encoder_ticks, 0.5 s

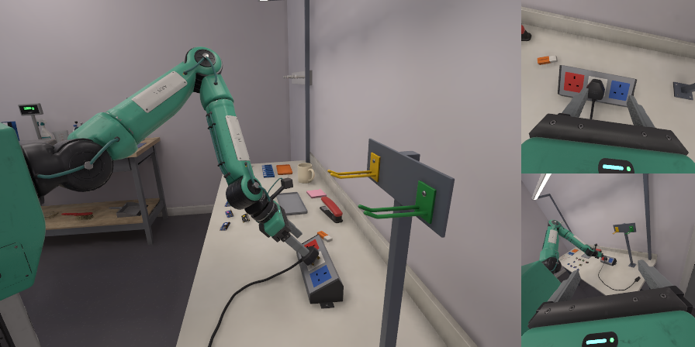R joints 59 21 -7 111 -75 88 -5, 504 -105 1390, -1 98 -20, 99 -2 -14, 110. L joints 8 119 -55 130 22 -44 -58, 364 637 989, 45 49 -75, 72 -69 -2, 74. Torso joints 700. Camera 748 100 1409, -66 68 -32, 73 68 -6
2723,2282,1972,3311,1198,3054,1993,110,2141,3404,1417,3524,2295,1547,1387,74,700

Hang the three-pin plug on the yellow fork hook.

2723,2282,1972,3310,1197,3054,1992,110,2149,3348,1338,3453,2199,1596,1421,74,700
